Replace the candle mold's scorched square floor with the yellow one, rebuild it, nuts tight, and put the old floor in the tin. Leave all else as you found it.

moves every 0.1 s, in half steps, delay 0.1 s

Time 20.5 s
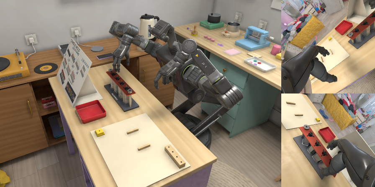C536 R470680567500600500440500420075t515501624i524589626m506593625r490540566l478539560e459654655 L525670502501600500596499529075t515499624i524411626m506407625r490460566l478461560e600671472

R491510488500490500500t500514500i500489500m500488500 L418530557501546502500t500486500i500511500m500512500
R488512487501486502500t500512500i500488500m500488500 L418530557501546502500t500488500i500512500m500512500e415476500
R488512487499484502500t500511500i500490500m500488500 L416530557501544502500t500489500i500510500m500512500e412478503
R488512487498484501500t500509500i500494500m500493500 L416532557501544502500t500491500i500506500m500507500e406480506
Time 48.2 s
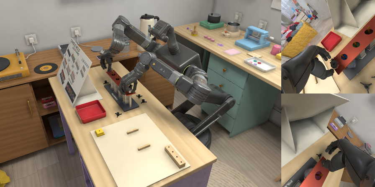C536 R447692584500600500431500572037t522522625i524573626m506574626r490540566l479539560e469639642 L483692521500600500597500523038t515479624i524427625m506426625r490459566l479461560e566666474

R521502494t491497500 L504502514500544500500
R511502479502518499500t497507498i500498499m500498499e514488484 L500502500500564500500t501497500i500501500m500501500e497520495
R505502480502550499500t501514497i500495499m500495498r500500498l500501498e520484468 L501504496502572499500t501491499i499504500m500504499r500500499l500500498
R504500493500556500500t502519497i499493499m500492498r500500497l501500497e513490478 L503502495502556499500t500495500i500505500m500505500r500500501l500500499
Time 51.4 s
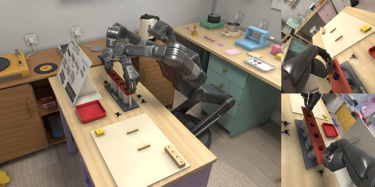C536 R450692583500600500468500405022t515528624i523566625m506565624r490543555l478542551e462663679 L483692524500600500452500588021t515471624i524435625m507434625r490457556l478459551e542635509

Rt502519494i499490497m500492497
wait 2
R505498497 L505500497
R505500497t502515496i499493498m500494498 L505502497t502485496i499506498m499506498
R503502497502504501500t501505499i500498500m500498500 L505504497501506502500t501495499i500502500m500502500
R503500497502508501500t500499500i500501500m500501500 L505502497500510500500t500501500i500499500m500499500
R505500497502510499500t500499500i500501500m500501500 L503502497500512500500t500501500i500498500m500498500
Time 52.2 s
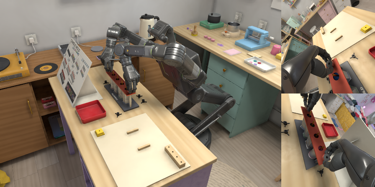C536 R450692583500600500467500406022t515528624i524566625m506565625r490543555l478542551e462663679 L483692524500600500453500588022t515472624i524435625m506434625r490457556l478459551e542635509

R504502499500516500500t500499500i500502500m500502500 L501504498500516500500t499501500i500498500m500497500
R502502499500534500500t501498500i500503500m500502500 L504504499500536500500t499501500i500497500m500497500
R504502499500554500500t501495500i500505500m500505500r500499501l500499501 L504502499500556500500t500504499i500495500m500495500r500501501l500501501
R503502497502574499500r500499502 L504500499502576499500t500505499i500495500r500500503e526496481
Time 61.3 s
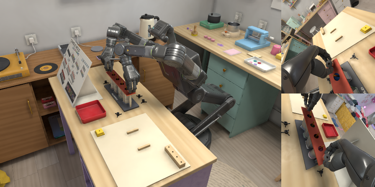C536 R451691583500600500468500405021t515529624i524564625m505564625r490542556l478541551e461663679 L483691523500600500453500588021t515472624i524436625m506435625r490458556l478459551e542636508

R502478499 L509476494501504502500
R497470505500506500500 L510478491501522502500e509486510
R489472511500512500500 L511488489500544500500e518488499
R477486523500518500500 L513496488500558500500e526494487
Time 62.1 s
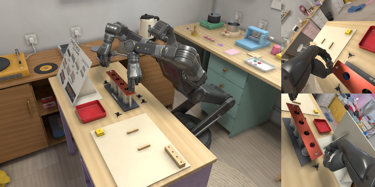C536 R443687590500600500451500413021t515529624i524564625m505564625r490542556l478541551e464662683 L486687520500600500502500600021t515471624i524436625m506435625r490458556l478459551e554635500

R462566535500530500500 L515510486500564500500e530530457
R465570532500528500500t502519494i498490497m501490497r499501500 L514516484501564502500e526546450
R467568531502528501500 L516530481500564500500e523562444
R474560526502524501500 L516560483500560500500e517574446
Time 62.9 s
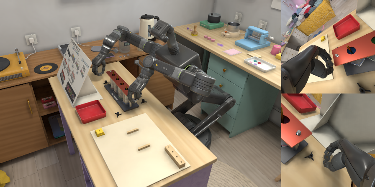C536 R429713603500600500422500437021t515529624i524564625m507565626r489543556l478541551e466674693 L491707514500600499581500559021t515471624i524436625m506435625r490458556l478459551e575663474

R497536503 L507562494500520500500
R501532502 L503548497
R502526499t502514496i498493498m500492497 L501534498500502500500t500487496i499506498m500507497r500499500l500499500
R504518499t501505499i499498499m500497499 L504522499t500495499i500502499m500502499l500499500
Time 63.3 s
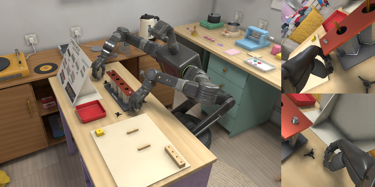C536 R428719604500600500422500438021t515529624i524564625m507565626r489543556l478541551e466676694 L491719513500600499588500548021t515471624i524436625m506435625r490458556l478459551e576668472

R501510498t500499500i500501500m500501500 L504512499t500501500i500499500m500499500r500501500l500501500
Rt499499500i500501500 Lt500501500i500499500m500499500r500501500l500501500
R502502499t499499500i500502500m500502500 Lt500502500i500498500m500498500
Rt499498500i500502500m500502500 Lt500502500i500498500m500498500
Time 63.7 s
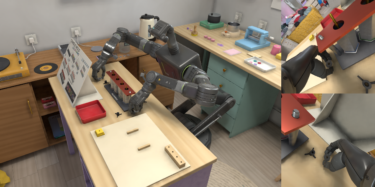C536 R428721604499600500422500438025t515526624i524566625m507567626r489543556l478541551e465677694 L492722513500600499588501547025t515474624i524434625m506433625r490459556l478459551e576669472

Rt500495500i500506500m500507500r500499501l500499501 Lt500506500i500494500m500494500r500500501l501500501
Rt500493500i500507500m500507499r500500503l501497503 Lr500501502l501502503
Rt500495500i500505500m500505499r500498506l500499504 Li500495500r500501505l501501505
Rt500498500r500499503l500499503
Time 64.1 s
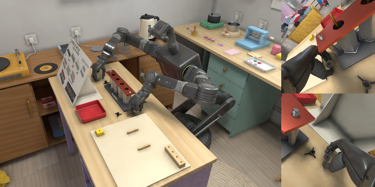C536 R428722604500600500422500438037t515521624i524572625m507573626r490542558l478539553e465677694 L491722513500600499588500548036t515479624i524429625m506428625r490459558l479460553e576669472

R503496497t500497500i500502500m500502500r501497504l500501504 L501498498t500503500i500496500m500496500l500500502
R503486497t500492500i499508500m500507500r501498504 L501484498t500509500i500491500m500491500r500500502l500500502
R504472499l501500503 L504464499t500512500i500488500m500488500r500500502
R506456500r500500502 L504438499
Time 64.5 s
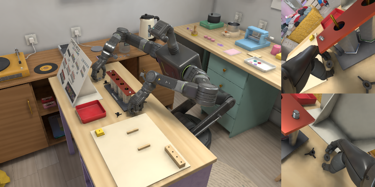C536 R428720604500600500422500438047t514516624i524578625m507578625r491539564l478540557e465676694 L491719513500600499588500548048t515484624i524422625m506421625r490460562l478461557e577668472

R511444501500498500500i500502500r500501501l500500501e514486515 L502416499r500500502l500500502e488454516
R518428504500496500500l500500501e517482516 L502400499r500500502e487446520
R525416508500494500500r500501501e517482516 L499392504e478440526
R529408509499492498500e516482514 L489396520r500500502l501500501e458442530
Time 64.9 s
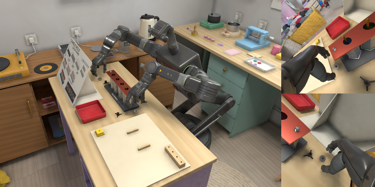C536 R430707605500600500423500436054t514512624i523581625m507581625r491540565l478540559e467671694 L491701513500600499588501548062t515492624i524415625m506415625r490460564l478461559e578660475

R529406509500492500500l500499501 L475406540e429448535
R527412507500494500500 L461436564
R522424507502494499500 L450464584
R518444504 L444484593
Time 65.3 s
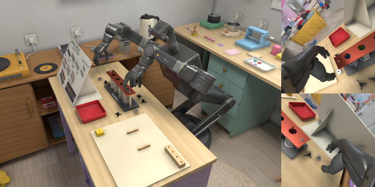C536 R436688607500600500426500433054t514512624i523581625m507581625r491540566l478539560e469665693 L485684523500600499588500548062t514492624i524415625m506415625r490460566l479461560e564651482

R513466503500498500500 L443496596e398452575
R508484500 L443502596502500501500e402458582
L449504588e410468582
L459510571e424480572
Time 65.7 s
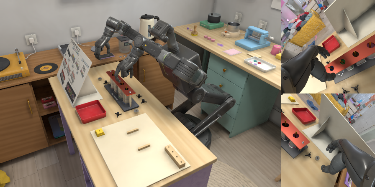C536 R438681607500600500427500431054t514512624i523581625m507581625r491540566l478539560e469663693 L474682541500600499588500548062t515492624i524415625m506415625r490460566l479461560e551645492

L472516549
L486524524
L496526509
L502518501
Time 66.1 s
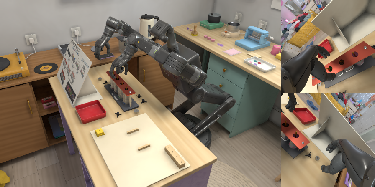C536 R438681607500600500427500431054t514512624i523581625m507581625r491540566l478539560e469663692 L467686553500600500588500548062t515492624i524415625m506415625r490460566l479461560e541644500

hold
hold
L502510499
L501520498
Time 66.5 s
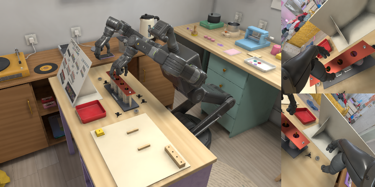C536 R438681607500600500427500431054t514512624i523581625m507581625r491540566l478539560e469663693 L467687554500600500588500548062t515492624i524415625m506415625r490460566l479461560e540644500

L501532498
L503538497
L504534499
L504524499t500496500i500504500m500503500
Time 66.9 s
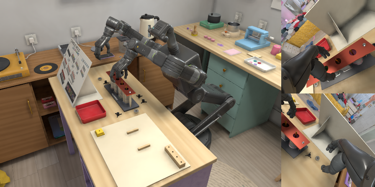C536 R438681607500600500427500431054t514512624i523581625m507581625r491540566l478539560e469663693 L467693554500600500588500547062t515492624i524415625m506415625r490460566l479461560e539646499

L504514499t500494500i500506500m500508500
L504510499m500511500
Lt500495500i500501500m500505500
Lt501496500i499502500m500501499
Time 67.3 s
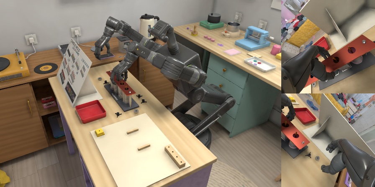C536 R438681607500600500427500431054t514512624i523581625m507581625r491540566l478539560e469663693 L467696553500600500588500548053t515488624i524419625m506420626r490460566l479461560e538648498

Lt501487499i499506500m500504499r500500498l500500498
Lt502480498i499510500m500509498r500500497
Lt502479497i499511499m500511498l501500497
L501496498t501478497i499512499m500512498r500500497
L501484498t501478496r500500497l501500498e488484526
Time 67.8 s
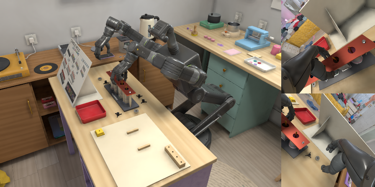C536 R438681607500600500427500431054t514512624i523581625m507581625r491540566l478539560e469663693 L467696554500600500588500547051t515486624i524420625m506420625r491460563l479461557e538648498

L502468499l500500498
L504454499r499500497l500500498
L503450497
L501452489r500500497l500500498
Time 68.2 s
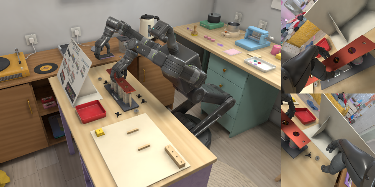C536 R438681607500600500427500431054t514512624i523581625m507581625r491540566l478539560e469663693 L467691554500600500588500547051t515486624i524420626m507420625r491460560l479461555e540645499

R506502492 L500458475
R513504478500502500500 L498468455r500499498l500499498
R526508456500506500500 L498480428e511502489
R541512429500512500500e490478470 L495492402e518514475
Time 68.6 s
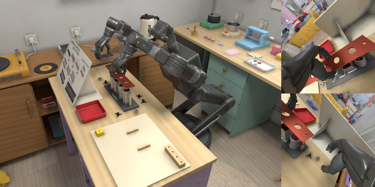C536 R438682606500600500427500432054t514512624i523581625m507581625r491540566l478539560e469663691 L466682549500600500588500547051t515486624i524420626m507420625r491460558l479460553e543644498

R551514410500514500500e487466450 L497502385r500499499l500499499e522522467
R556514400500516500500e487464435 L502510384500502500500e526526464
R556516400500516500500e487466427 L514516387e532528465
R558516400500516500500e491466418 L524524388r499499499l500499499e537532461
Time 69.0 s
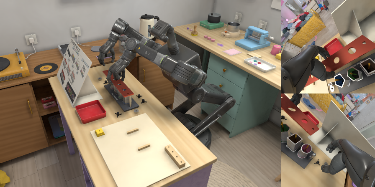C536 R449685586500600500420500440054t514512624i523581625m507581625r491540566l478539560e465652673 L465682524500600500588500547051t515486624i524420626m507420625r490459557l478459551e554651485

R557514402500516500500e496468416 L536530393e546532461
R556516407500516500500e502472415 L546536399e552536463
R546514422500512500500 L551540404e553538467
R531510444498508501500 L551540404500502500500e556540471
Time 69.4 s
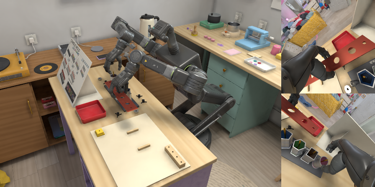C536 R460688566500600501414501450054t514512624i523581625m507581625r491540566l478539560e465644651 L473689502500600500588500547051t515486624i524420626m507420625r490458556l478458551e568661476

R519504470 L551540402e556536477
R510502489500502500500 L551540404e555536481
R503500497 L549542404e552534486
L551542402e551536489
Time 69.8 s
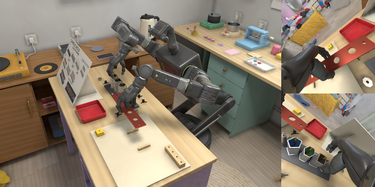C536 R463689560500600500412500452054t514512624i523581625m507581625r491540566l478539560e466643647 L481697484500600500589500546051t515486624i524420626m507420625r490458556l478458551e579668472

L548540407e544532493
L544534414e536524497
L535532435498502501500e522516498
L524532457e514512498
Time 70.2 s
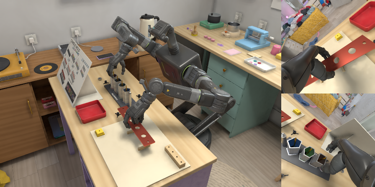C536 R463689560500600500412500452054t514512624i523581625m507581625r491540566l478539560e466643647 L491705465500600500589500546051t515486624i524420626m507420625r490458556l478458551e591676470

L516532473
L512536482
L508538490
L505536495
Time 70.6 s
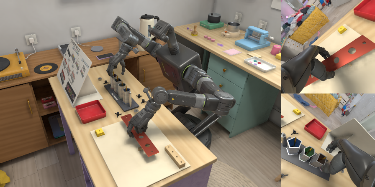C536 R463689560500600500412500452054t514512624i523581625m507581625r491540566l478539560e466643647 L494712458500600500589500545051t514486624i524420626m507420625r490458556l478458551e595680469

L501528498t501489499i500506500m499506499
L502518499t500499500i500501500m500501500
Lt500501500i500499500m500499500
L502504499502500499500t500501500i500498500m500498500
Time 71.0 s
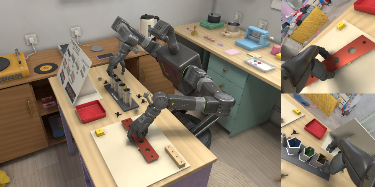C536 R463689560500600500412500452054t514512624i523581625m507581625r491540566l478539560e466642647 L494718457500600499589501545053t514487624i524420626m506420626r490458556l478458551e596682469

Lt500501500i500498500m500498500
L502504499t500502500i500497500m500497500
Lt500507500i500494500m500494500r500500503l500502503
Lt500506500m500495500r500501503l500501503
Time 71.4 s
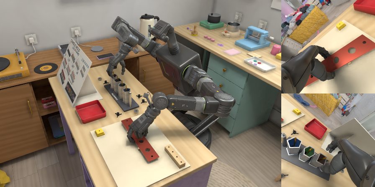C536 R463689560500600500412500452054t514512624i523581625m507581625r491540566l478539560e466643647 L494718457500600500589500545058t514489624i524417626m506417626r490458556l478458551e596682469

R502508499 Lt501504500r500502507l501502506
R502520499 Ll501500504
R502534499 Lt501500500
R504542499 Lr500500502l500500502
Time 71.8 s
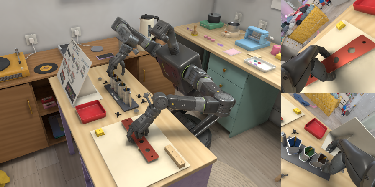C536 R463691560500600500412500452054t514512624i523581625m507581625r491540566l478539560e466643647 L494718457500600500589500545067t515494624i524412626m506413626r490460562l478460556e596682469

R504538499 Lr500500502
R503528497t501503500i500497500m500497500
R503518497t501509500i500492500m500492500 Lr500500502l501500501
R502510499t500512500i500488500m500488500
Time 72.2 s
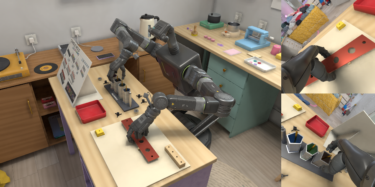C536 R463698560500600500412500452053t515513624i523581625m507580625r491540566l478539560e464646646 L494718457500600500589500545067t515494624i524412626m506413626r490460565l478460558e596682469

R502504499t500502500i500499500m500499500
Rt500505499i500499500m499499499r500500499l501501499 Ll500501501
Rt501509498i500498499m499498498r500500497l501500497
Rt501511498i500494499m500494499l501501497
